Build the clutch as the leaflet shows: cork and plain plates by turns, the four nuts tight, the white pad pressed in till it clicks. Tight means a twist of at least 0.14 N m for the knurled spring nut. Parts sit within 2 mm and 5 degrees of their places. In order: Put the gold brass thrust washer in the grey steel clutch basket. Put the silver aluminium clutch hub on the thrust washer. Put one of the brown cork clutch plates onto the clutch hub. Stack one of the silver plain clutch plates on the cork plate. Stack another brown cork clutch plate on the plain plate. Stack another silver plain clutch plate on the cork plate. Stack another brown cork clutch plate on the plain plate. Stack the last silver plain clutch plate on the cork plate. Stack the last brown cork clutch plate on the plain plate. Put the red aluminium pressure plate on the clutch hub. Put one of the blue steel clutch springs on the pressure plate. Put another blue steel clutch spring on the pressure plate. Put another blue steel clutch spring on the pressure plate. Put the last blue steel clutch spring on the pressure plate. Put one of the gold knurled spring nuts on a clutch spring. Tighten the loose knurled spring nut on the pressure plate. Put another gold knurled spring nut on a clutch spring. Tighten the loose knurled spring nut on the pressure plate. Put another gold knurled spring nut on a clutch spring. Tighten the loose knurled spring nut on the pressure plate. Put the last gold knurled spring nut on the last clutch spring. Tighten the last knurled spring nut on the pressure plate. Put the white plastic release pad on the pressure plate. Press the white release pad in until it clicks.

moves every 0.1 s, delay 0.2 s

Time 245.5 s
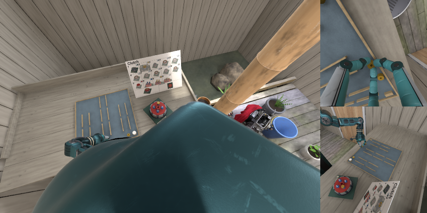C563 R403709283500600500434500425014t500482652i507504649m483510652e453636250 E447563

R531487519500495499500m511491494
R539493525500494499500t500509496m510491494
R543495528500493500500t500508496i501500500m508492495
R546496528500493500500i499500500m509491495
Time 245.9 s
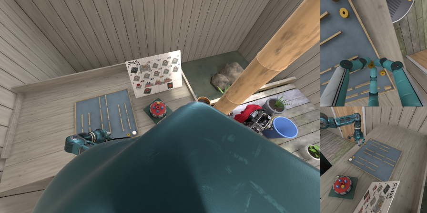C563 R411699288500600500439500421014t500483652i508504650m483510652e462639250 E447563

R546496528501493500500i501500500m509491495
R546496528501493500500t499509496i499500500m510490494
R546496528500493499500i499499499m511489493
R545496528501493499500t499509496m511489494
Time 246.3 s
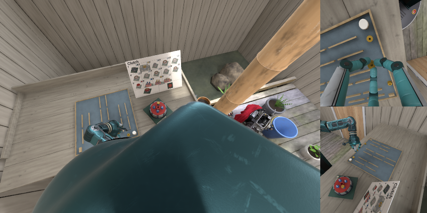C563 R430697300500600500447499415014t500483652i508505650m483510652e475643248 E447563

R545496528501493500500t499509496i499500500m510490494
R545495529501493500500t499509496m510490494
R545495529501493499500t499509496m510489494
R545492528501493499500t499509496m510489494
